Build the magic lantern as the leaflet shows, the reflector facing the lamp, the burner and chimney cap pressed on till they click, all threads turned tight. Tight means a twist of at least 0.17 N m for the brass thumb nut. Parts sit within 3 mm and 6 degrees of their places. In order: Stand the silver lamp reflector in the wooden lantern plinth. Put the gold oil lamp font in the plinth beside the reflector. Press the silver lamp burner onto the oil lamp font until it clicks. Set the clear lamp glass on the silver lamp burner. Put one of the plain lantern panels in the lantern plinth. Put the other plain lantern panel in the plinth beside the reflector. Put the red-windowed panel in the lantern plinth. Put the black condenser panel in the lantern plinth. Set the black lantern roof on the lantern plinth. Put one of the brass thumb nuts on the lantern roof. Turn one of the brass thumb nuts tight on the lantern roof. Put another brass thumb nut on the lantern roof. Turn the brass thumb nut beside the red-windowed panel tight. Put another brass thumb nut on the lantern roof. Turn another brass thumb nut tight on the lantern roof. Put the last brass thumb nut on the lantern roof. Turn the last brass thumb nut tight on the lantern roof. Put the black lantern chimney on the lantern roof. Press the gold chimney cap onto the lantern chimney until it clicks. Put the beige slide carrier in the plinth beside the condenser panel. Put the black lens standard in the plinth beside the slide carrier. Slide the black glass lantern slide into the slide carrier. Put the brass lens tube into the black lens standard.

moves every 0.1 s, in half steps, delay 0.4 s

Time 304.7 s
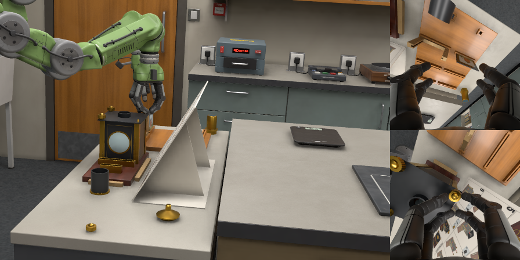C514 R472595667500600500586500552026t518480647i518521647m482510644r482489644e415550618 L466595729519598506470500596093t518554647i518446646m482446647r482554647e395566687

R500496514501390499500m500503501r500497501
R494498514501390499500
R491498514500392500500
R490498513500392500500
R489498511500390500500
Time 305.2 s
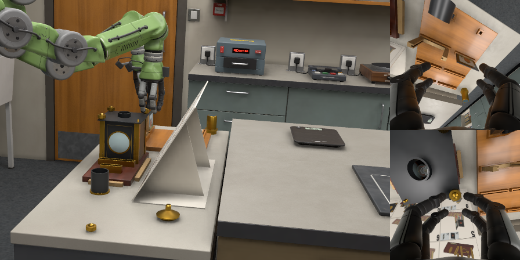C514 R475594671500600500503500600032t519476647i518524646m482522646r482478646e417544621 L466595729519598506470500596093t518554647i518446646m482446647r482554647e395566687

R486498508500390500500
R483498506500390500500
R480498503500392500500
R479498499500392500500
R479498496500390500500
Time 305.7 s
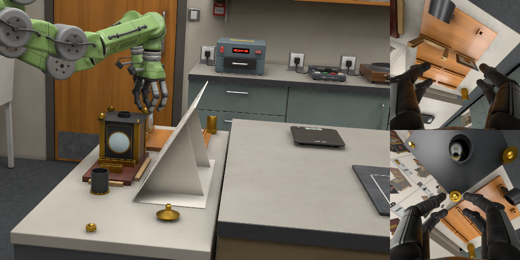C514 R472594675500600500415500552031t519476647i518523646m482523647r482477646e416541623 L466595729519598506470500596093t518554647i518446646m482446647r482554647e395566687

R480498491500390500500
R483498489500390500500
R486498486500392500500
R487500484500392500500
R490498482500392500500
